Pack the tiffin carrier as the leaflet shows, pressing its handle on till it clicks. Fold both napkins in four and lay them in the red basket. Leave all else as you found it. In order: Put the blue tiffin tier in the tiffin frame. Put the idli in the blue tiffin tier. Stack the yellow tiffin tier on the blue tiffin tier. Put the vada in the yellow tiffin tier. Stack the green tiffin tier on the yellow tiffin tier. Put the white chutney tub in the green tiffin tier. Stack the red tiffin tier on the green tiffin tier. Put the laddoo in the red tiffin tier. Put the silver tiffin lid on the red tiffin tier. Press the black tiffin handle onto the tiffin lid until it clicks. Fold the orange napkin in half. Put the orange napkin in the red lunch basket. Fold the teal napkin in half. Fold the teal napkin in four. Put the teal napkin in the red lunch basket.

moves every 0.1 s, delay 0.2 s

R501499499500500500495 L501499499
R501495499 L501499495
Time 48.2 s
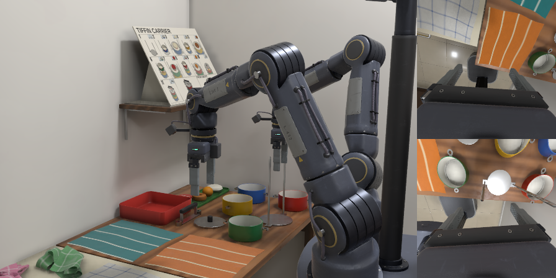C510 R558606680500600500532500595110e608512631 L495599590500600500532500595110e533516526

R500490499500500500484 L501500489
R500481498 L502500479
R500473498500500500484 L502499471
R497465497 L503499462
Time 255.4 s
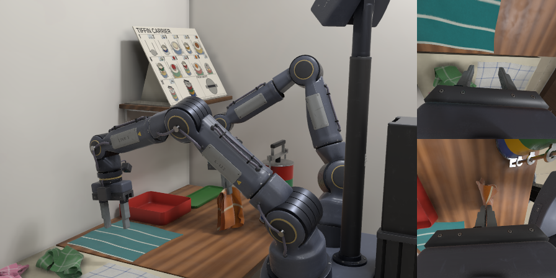C510 R514627674509599495588490453002e574526662 L434633607512599493587486453056e487549566

R495504504499501498500
R493505505498501497500
R491506507498500496500
R490507508498500496500
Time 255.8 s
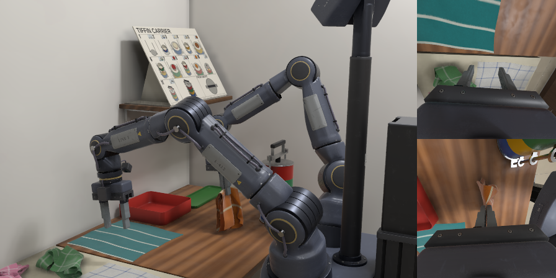C510 R512629676512599493587486452002e569528663 L434633607512599493587486453056e487549566

R489508508498500496500
R489509508498500496500
R489509508498500497500
R490508507498500497500
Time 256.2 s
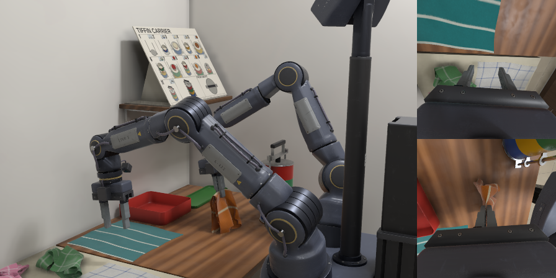C510 R508633679518598490586480453002e560532665 L434633607512599493587486453056e487549566

R490509507499500497500
R490509507499500497500
R489510508498500497500
R489509508498500497500
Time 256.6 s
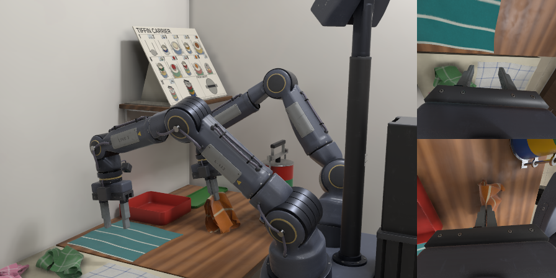C510 R503636682522597488585475453002e553538667 L434633607512599493587486453056e487549566

R489509507498500497500
R490509507499500497500
R490510508499500497500
R489510508499500497500
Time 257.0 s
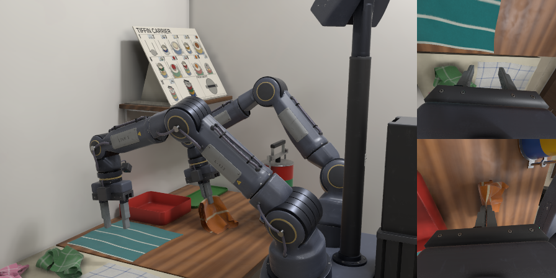C510 R498640685527595486583470454002e545544669 L434633607512599493587486453056e487549566

R489509507498500498500
R489508506498500498500
R489509507499500498500
R488509507499500498500
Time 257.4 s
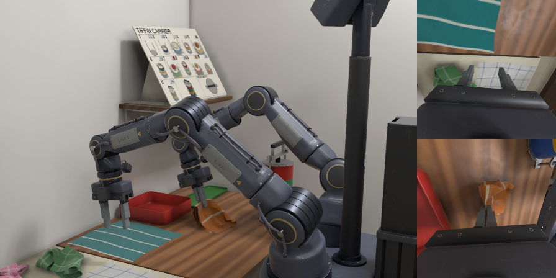C510 R493644689530594483582466455002e539551671 L434633607512599493587486453056e487549566

R488509507499500498500
R488509507499500498500
R488509507499500498500
R488508507
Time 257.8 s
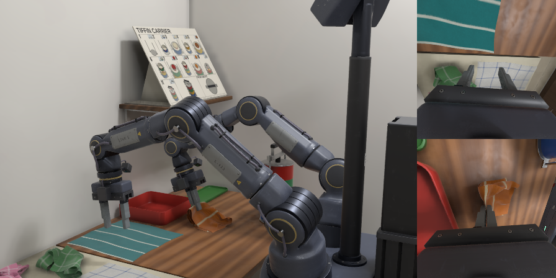C510 R488648692533593482581462455003e533560673 L434633607512599493587486453056e487549566

R490507506499500499500
R492506504499500499500
R494504503
R497502502500500499500
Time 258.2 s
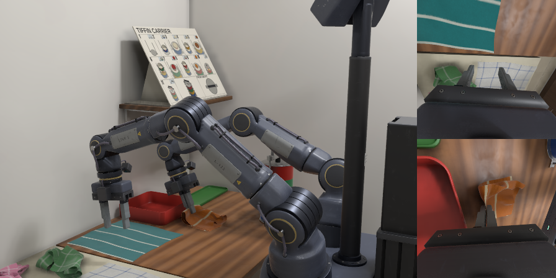C510 R483652694535592481580460456003e529569674 L434633607512599493587486453056e487549566

hold
R501500500
hold
hold
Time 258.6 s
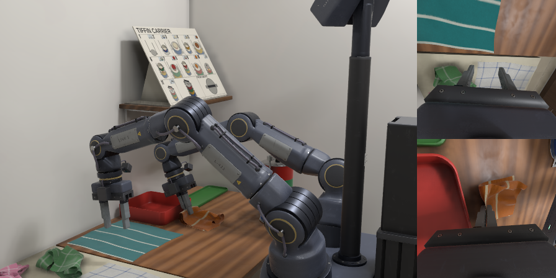C510 R482653695536591481580459456003e528571674 L434633607512599493587486453056e487549566

R500497500
R500494500500500501500
R499491500501500502500
R498488500502500503500
R497485501502500503500
R496484501502501504500
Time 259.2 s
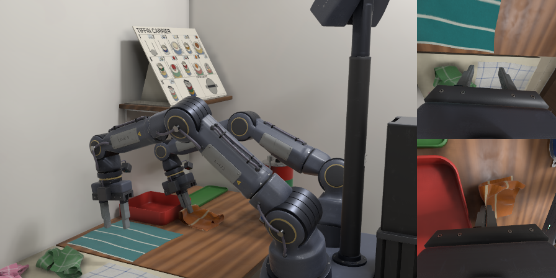C510 R482650695534592482581461456003e529569674 L434633607512599493587486453056e487549566

R495483502502501505500
R494484502502500505500
R491485504503500505500
R489488506504500507500
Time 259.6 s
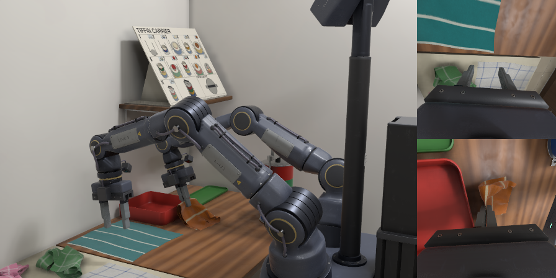C510 R479644696529595484582467454002e531564673 L434633607512599493587486453056e487549566

R487490508504500508500
R486493508504500508500
R484496508505500509500
R484498509505500509500
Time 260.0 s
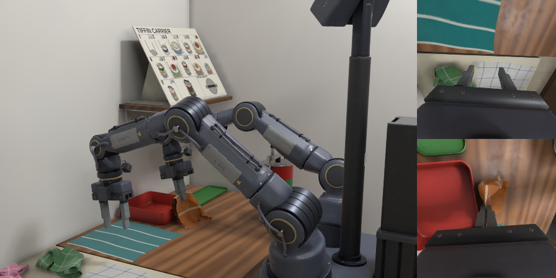C510 R474639699520597489585478453002e532562673 L434633607512599493587486453056e487549566

R484500509505500508500
R484503509504500508500
R484505509504500508500
R485505509504500508500
